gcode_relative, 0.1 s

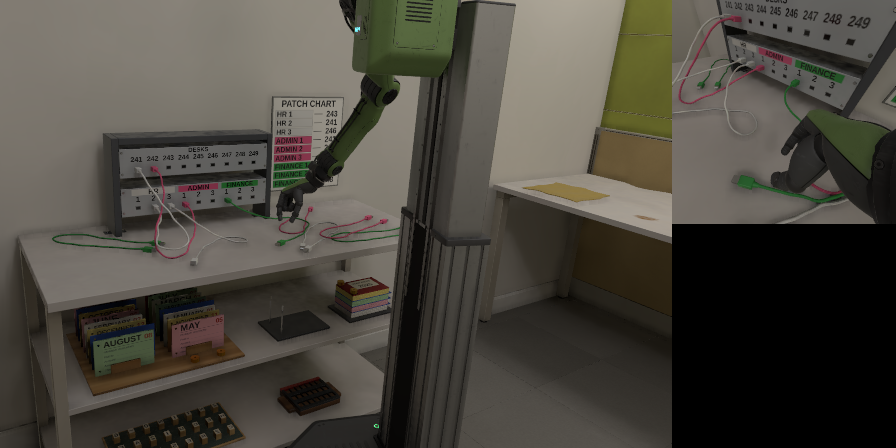R 163 -506 821, 28 34 -90, 63 -77 -10, 17, tips 15 24 124, 15 70 126, 7 43 74, -10 40 66. Base. Camera 525 1198 1352, -28 -91 -30, -96 27 7

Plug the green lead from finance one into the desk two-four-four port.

G91 G1 X-1.3 Y7.1 Z-4.0 A-0.4 B-1.1 C1.5 S16.9
